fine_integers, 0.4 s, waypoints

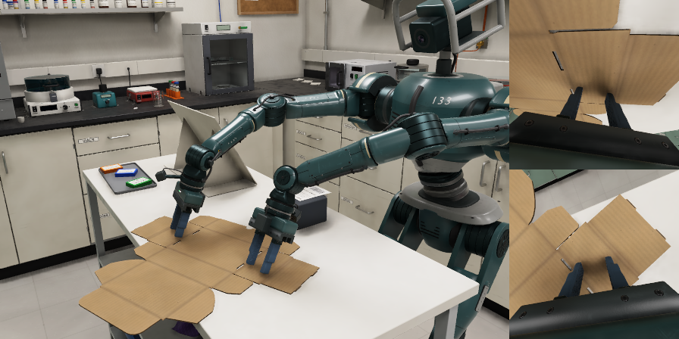R 682 -340 18, 36 -9 -93, -22 -97 1, 41. L 617 -51 18, 48 2 -88, -4 100 0, 42. Base. Camera 1144 685 555, -55 -77 -32, -81 59 -3
68238,-34010,1772,30173,-3384,5864,4134,61712,-5137,1811,-562,26425,171,4208,0,0,0

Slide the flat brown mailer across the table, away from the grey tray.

67551,-32786,1367,30175,-3368,5753,4155,61025,-3917,1306,-549,26506,200,4238,0,-10,0
